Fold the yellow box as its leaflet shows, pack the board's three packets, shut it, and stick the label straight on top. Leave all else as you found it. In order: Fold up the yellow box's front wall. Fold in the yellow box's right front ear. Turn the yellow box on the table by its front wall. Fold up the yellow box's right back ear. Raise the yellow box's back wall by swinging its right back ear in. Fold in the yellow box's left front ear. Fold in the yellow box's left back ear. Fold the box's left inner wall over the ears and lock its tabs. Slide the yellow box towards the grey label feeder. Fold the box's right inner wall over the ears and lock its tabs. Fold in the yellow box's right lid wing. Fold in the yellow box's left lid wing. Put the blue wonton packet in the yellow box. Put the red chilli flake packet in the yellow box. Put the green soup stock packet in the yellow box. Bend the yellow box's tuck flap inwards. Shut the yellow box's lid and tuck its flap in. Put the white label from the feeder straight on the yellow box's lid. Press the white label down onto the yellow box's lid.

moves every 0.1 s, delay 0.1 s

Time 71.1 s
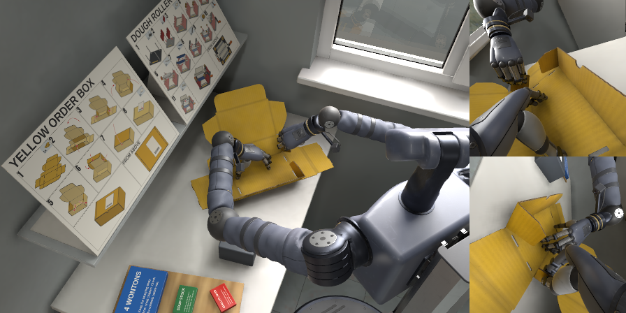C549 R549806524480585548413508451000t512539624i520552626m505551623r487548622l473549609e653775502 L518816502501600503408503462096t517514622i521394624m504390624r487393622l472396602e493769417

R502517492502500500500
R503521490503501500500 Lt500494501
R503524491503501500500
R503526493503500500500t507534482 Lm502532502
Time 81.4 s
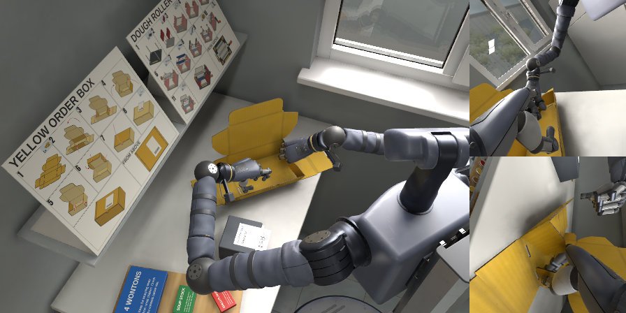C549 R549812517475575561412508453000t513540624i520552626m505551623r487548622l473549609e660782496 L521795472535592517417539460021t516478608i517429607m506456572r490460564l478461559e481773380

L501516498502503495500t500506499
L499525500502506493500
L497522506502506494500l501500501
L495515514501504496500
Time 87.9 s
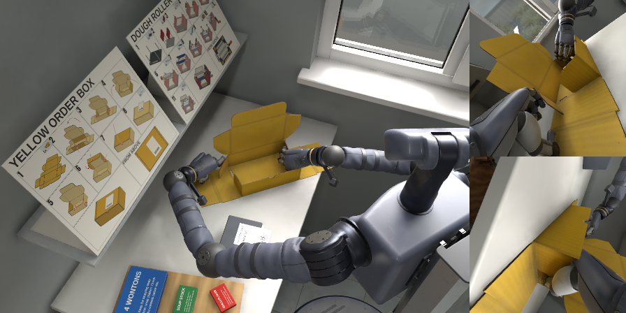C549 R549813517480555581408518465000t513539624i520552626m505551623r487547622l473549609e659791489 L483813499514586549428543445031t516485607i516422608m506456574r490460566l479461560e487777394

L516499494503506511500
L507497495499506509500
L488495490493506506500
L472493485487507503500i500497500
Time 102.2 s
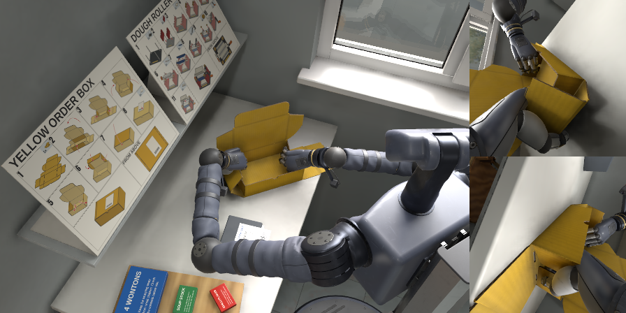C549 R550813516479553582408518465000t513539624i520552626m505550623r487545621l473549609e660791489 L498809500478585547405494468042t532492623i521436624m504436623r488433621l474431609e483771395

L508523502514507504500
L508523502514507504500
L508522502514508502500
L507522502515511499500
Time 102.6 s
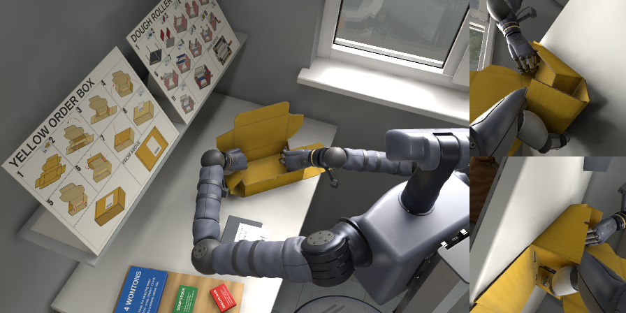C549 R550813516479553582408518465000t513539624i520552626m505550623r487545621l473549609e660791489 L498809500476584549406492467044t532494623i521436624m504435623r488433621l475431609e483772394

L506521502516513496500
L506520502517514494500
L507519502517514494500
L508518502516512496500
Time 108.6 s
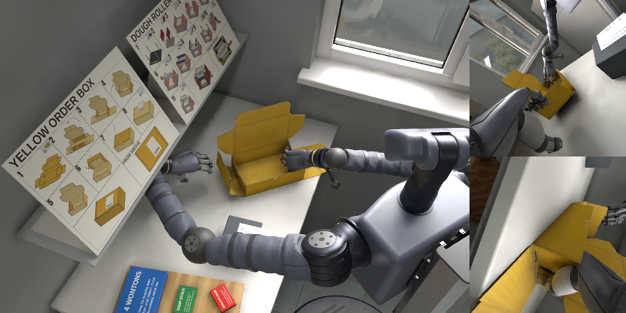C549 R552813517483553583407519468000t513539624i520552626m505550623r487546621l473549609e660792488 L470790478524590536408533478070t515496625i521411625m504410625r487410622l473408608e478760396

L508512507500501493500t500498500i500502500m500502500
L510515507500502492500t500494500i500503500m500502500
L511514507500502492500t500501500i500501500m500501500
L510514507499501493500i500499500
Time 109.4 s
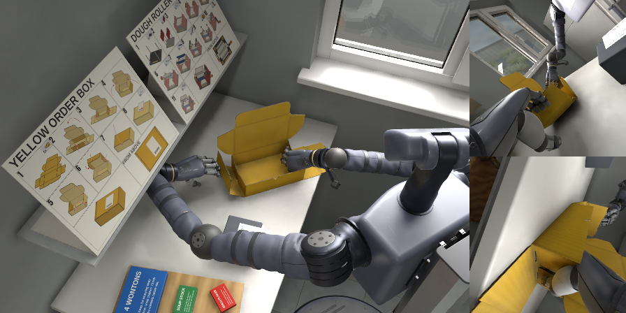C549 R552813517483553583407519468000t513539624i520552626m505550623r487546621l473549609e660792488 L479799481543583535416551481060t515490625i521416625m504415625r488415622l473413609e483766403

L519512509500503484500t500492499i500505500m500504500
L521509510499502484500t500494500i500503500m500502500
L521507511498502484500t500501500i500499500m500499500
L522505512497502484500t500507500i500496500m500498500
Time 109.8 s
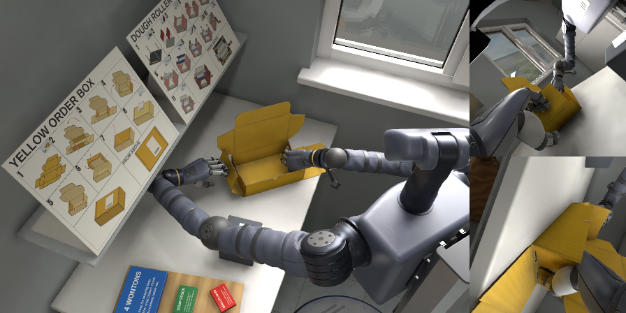C549 R552813517483553583407519468000t513539624i520552626m505550623r487546621l473549609e660792488 L488803483562571534430569485049t515483624i521420625m504418625r488415622l473413609e489769412

L522502513496501487500t500507500i500496500m500498500
L519498512494501495500
L517494510494500503500i500498500
L514494508495499506500e490513476
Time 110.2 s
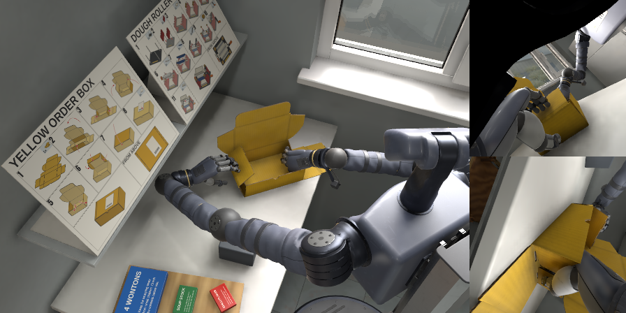C549 R552813517483553583407519468000t513539624i520552626m505550623r487546621l473549609e660792488 L498802487575560529443580482059t515490625i521416625m504416625r488415622l473413609e495771417

L508498505m500499500e493504488
Li500501500
hold
L499503503499500500500
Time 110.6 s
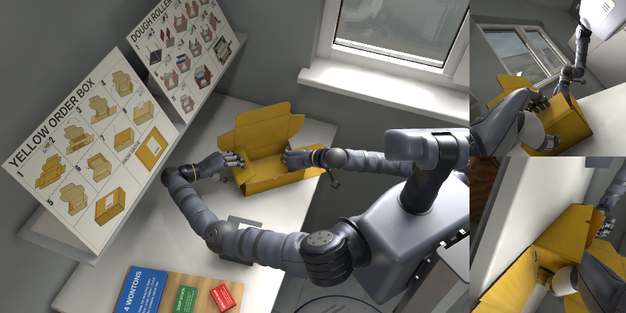C549 R552813517483553583407519468000t513539624i520552626m505550623r487546621l473549609e660792488 L502800488571565526439576478060t515490625i521415625m504416625r488415622l473413609e492774411

L503501505498500503500t500495500i500505500m500505500r500505500l499505500
L512498509496500510500m500505500
L519498510494500515500i500505500m500505500r500505500l500505500
L518500509494500517500i500501500m500500501r500505500l500505500
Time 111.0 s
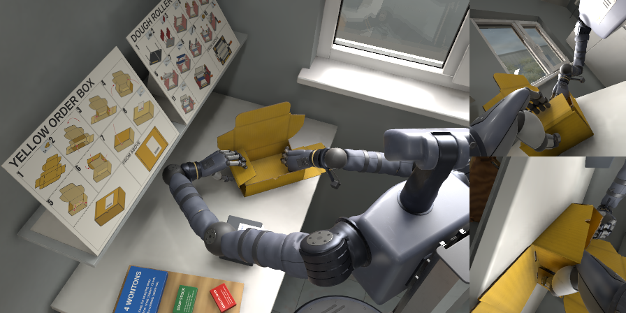C549 R552813517483553583407519468000t513539624i520552626m505550623r487546621l473549609e660792488 L504800489567570524434571476053t515487625i521420625m504419625r488419622l472418609e491774409

L514503508494500517500t500492499i500503500m500501500
L510505507493500517500
L507506507494500517500
L506508507494500517500
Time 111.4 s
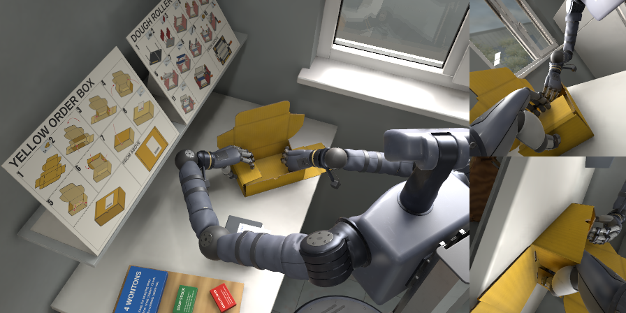C549 R552813517483553583407519468000t513539624i520552626m505550623r487546621l473549609e661792488 L509800491545588517418548470053t515489624i521422625m504420625r488424622l473422609e488772406

L504511507495500517500
L502515508499500517500e496493501
L499518510502500516500t500490500i500504500m500503500r500503499l500502500e496495498
L497520511504499516500t500492500l500503500
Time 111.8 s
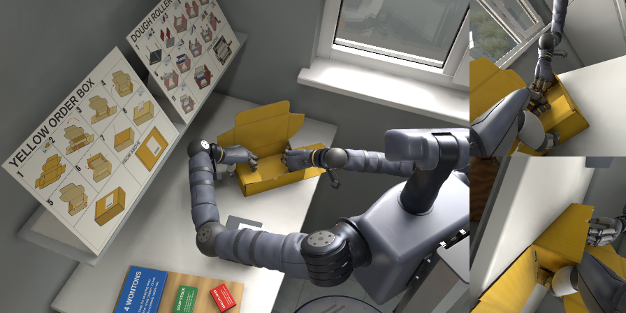C549 R552813517483553583407519468000t513539624i520552626m505550623r487546621l473549609e660792488 L510804492521597512408523468049t515485624i521423625m504421625r488424622l472422609e486768406

L494520511506498516500r500503500
L492519512509498514500t499494499i500505499m500502500r500503500l500503500
L492515511512500511500t499495499i500506499m500503500r500503500l500503500
L493510508513502509500r500503500l500503500
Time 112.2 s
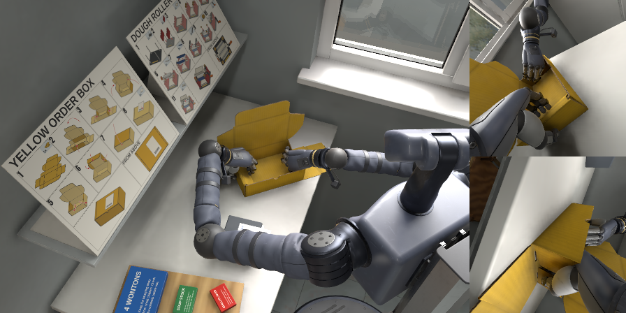C549 R552813517483553583407519468000t513539624i520552626m505550623r487546621l473549609e660792488 L507810495500598519406506467041t516480624i521424626m504424625r488427622l473425609e485769404

L493505506514504508500t500496500m500502500
L494504506514504507500m500502500r500502500l500502500
L494505506514504506500t500497500i499504500m500502500r500502500l500502500
L494505507513504507500t500497500i499505500m500502500r500503500l500502500
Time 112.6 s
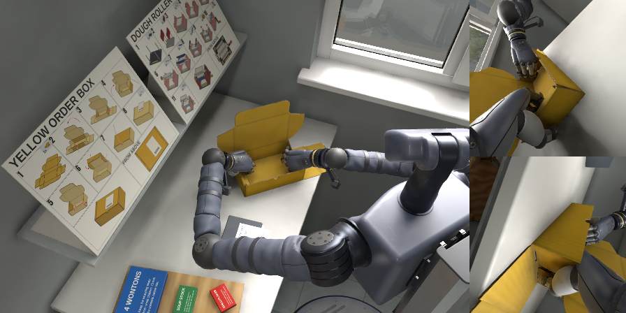C549 R553813517483553583407519468000t513539624i520552626m505550623r487546621l473549609e660792488 L504813498487590542404499472033t515474623i522427625m504427625r488430622l473429609e484772397

L494504506512503506500t500495499i499507499m500503499l500502500
L495504505509502505500t500494499i500508499m500503500r500502500l500502500
L496504505505501504500t500494499i500508499m500503500r500502500l500503500
L497503505502500502500t501494499i500508499m500503500r500502500
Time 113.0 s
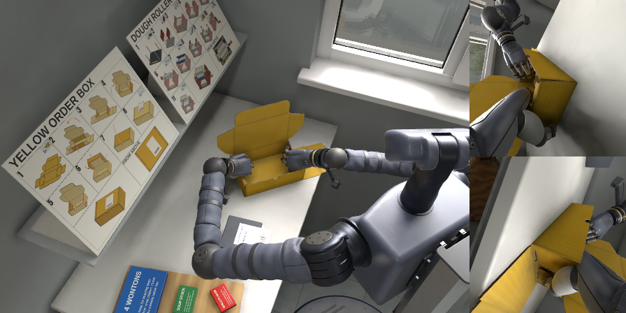C549 R552813517483553583407519468000t513539624i520552626m505550623r487546621l473549609e660792488 L503813500482580557403496476027t515471623i521428625m504430624r488433622l473431609e484774392

L497503504501499501500t501494499i500509499m500503500r500503500l500503500
L498503504500499501500t500493498i500509498m500504499
L498503504500500500500t500491498i499510498m500504500r500503500l500503500
L498502504501502498500t500490497i499510498m500504499
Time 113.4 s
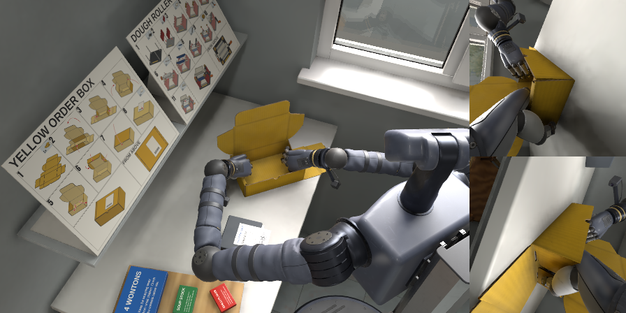C549 R552813517483553583407519468000t513539624i520552626m505550623r487546621l473549609e660792488 L502813500479577560403493476018t516466623i521433625m504433624r488436622l473434609e484775391

L497501504502504495500t501489497i499510498r500502500l500502500
L497501504503507492500t501488496i500511497m500503499r500502500l500502500
L497500504503508492500t501488496i500512497m500503500r500502500l500502500
L497500504502506493500t501486495i499512496m500504499r500502500l500502500
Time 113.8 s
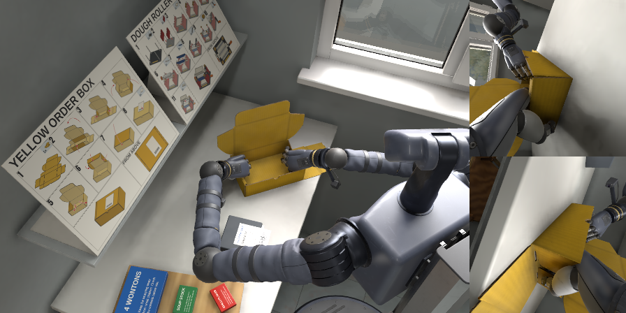C549 R552813517483553583407519468000t513539624i520552626m505550623r487546621l473549609e660792488 L502813500488576564402500481013t516464622i521435625m504437624r488439622l473437609e485776390

L498500504502504496500t500484494i499513496r500502500
L499500504503502499500t499483494i499514496m500504499l500502500
L499501503504500502500t499482493
L499501503506498504500t498480492i499514496m500504499r500501500
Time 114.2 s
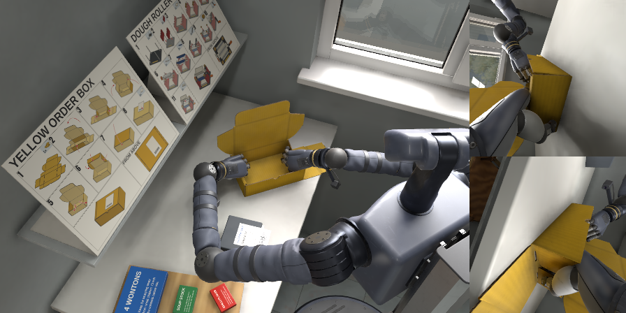C549 R552813517483553583407519469000t513539624i520552626m505550623r487546621l473549609e660792488 L502813501495574567401506487011t518464623i521437625m504439624r488441622l473439609e486777391

L500502503507498505500t498479491i499516494m500505498r500502500l500502500e498501489
L500502503507498505500t497478491i499518494m500506498
L501503502507498505500t496478490m500507497r500502500
Lt496477489i498520493m501508497r500505498
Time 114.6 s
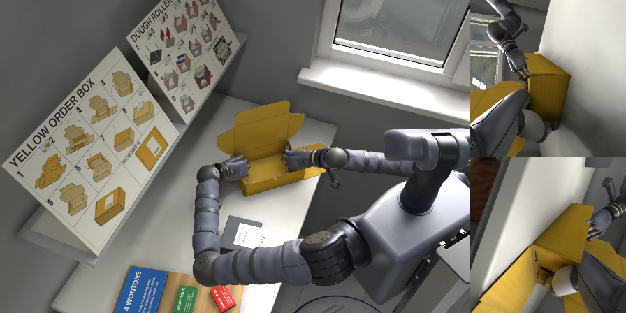C549 R552813517483553583407519468000t513539624i520552626m505550623r487546621l473549609e660792488 L501812501488570571401501483010t520462623i522436626m504439624r488442622l473441609e485777388

L501504503505500502500t495475488i497521492m501508497l500501500
hold
Lt495473487i498521492m500508497
hold
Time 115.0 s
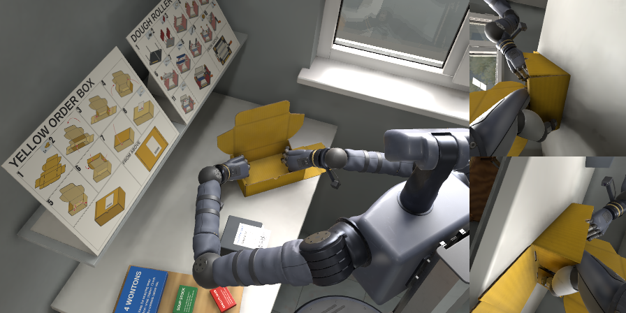C549 R552813517483553583407519468000t513539624i520552626m505550623r487546621l473549609e660792488 L502812501487568572402500482009t520462623i520437626m504440625r487443621l473442609e485777387

hold
L499504504502502499500
L498503504499504496500t494473487
L498503504498505494500
L498502504497505494500t494473486i501519493r501503499
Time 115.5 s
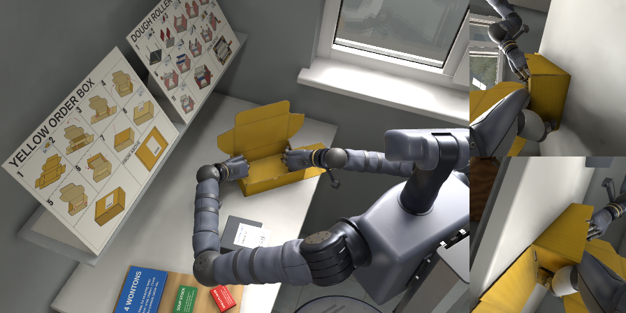C549 R553813517483553583407519468000t513539624i520552626m505550623r487546621l473549609e660792488 L502812501491571570401502485008t519463623i519438625m504441625r487444621l473442609e485777389

L498502504498503496500
hold
R504519506 Lt495473487m500506498l499502500
hold
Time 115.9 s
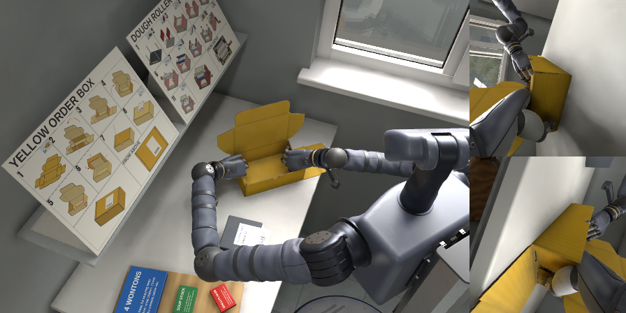C549 R552813517483553583407519468000t513539624i520552626m505550623r487546621l473549609e660792488 L501812501497574567401507488004t517461622i520442625m504443624r488444621l473443609e485777391

hold
Lm501506497l501502500
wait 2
L501502503503500501500
L501502503505498504500t494473486i500515494l500501499
L502503503505498505500
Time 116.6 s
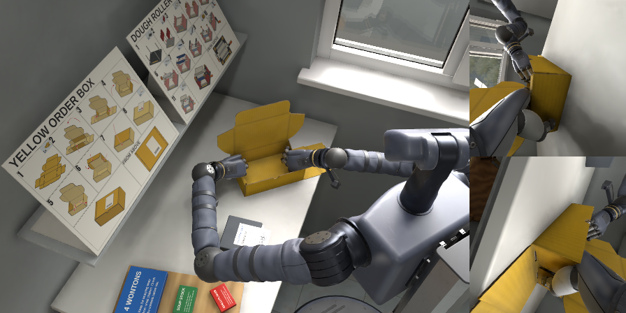C549 R552813517483553583407519469000t513539624i520552626m505550623r487546621l473549609e660792488 L501812501496573568401506487003t517461623i520442625m504443624r488444621l473444610e485777391

L502503502506498505500
L502504502507497506500
L502504502507498506500t497480492i499512496m500505498l501501500
L502504503506499504500t498493498i499504499m500502500r500501500
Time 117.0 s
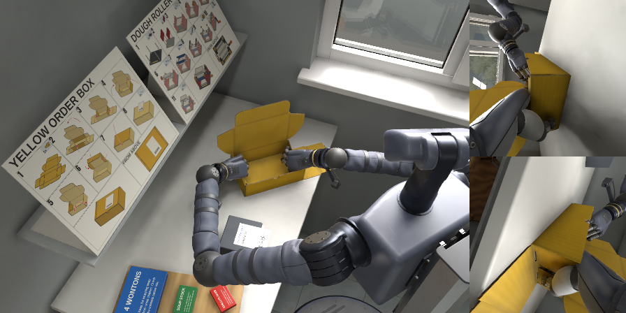C549 R552813517483553583407519468000t513539624i520552626m505550623r487546621l473549609e660792488 L501812501488570571401501483003t517460623i522442625m505443624r488444621l472444609e485777388

Lt500501500i500499500m500499500r500499500l500499500
Lt499502500i500498500m500498500r500498500l500498500
L501506503504500502500t499502499i500497499m500497499r500497500l499496500
Lr500497500
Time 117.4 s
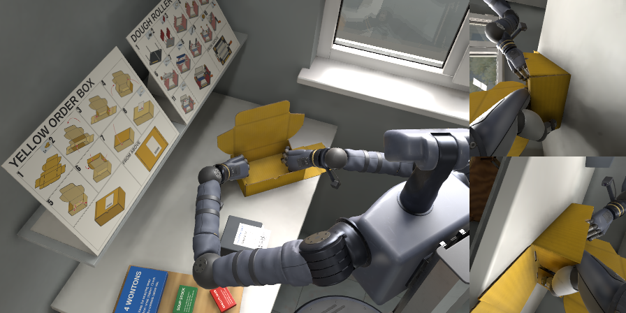C549 R553813517483553583407519468000t513539624i520552626m505550623r487546621l473549609e660792488 L501811501487567573402499482008t519463624i522440626m505441625r488443621l473443609e485778387

Lt499500499i500500499m500499500
Li500501500
hold
Lt499499500
hold
Lt499499500
hold
L500508502
L500509502
L500513502
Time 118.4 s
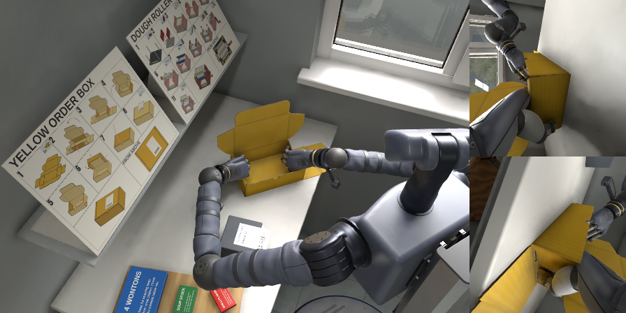C549 R553813517483553583407519468000t513539624i520552626m505550623r487546621l473549609e660792488 L502811501486566574402499482010t517465623i521439625m505439624r488440621l472440609e485778386

L500518502t499499499
L500522502
L500527502t500498499
L499529502t501497499
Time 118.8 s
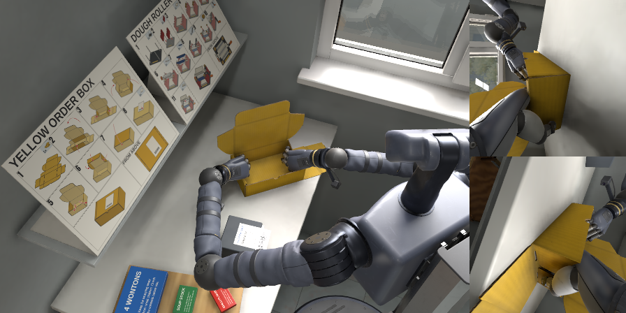C549 R553813517483553583407519469000t513539624i520552626m505550623r487546622l473549609e660792488 L502811501486566574402500482011t517465623i521439625m505439624r488440621l472440609e485778387

R502519506502499500500 L498529501t501496499
L498526501t502495499
L498521502t502494498
L498512502t503493498
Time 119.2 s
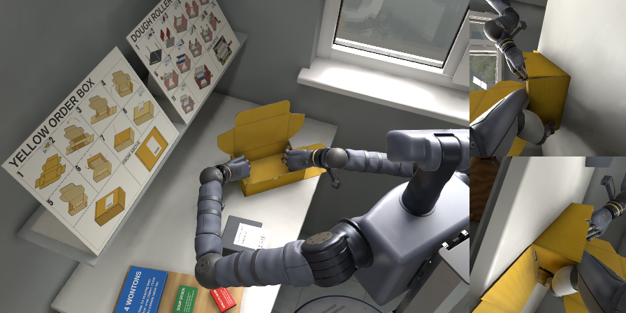C549 R553813517483553583407519469000t513539624i520552626m505550623r487546622l473549609e660792488 L502812501486568572402500481012t516466623i521439625m505439624r488440621l472440609e485778387

L498505502t503493498
L498504502t503493498
L499505502t502493498
hold
